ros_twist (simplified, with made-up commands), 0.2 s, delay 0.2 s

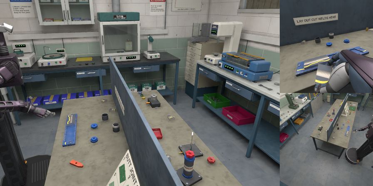R 261 -260 103, 53 48 -70, 67 -74 0, 32, tips 13 8 105, 13 69 105, 5 38 53, -9 36 47, -18 35 43. Base. Camera 316 -1688 812, 40 82 -40, 90 -44 -1

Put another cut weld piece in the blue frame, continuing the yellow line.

twist: {linear: {x: 0.002, y: 0.001, z: 0.000}, angular: {x: 0.00, y: 0.00, z: 0.00}}
gripper: {position: 0.017}
thumb: {thumb_x: 0.000, thumb_y: 0.000, thumb_z: 0.000}
index: {index_x: 0.000, index_y: 0.000, index_z: 0.000}
middle: {middle_x: 0.000, middle_y: 0.000, middle_z: 0.000}
ring: {ring_x: 0.000, ring_y: 0.000, ring_z: 0.000}
little: {little_x: 0.000, little_y: 0.000, little_z: 0.000}
cmd_vel: {linear: {x: -0.017, y: -0.082}, angular: {z: 0.12}}
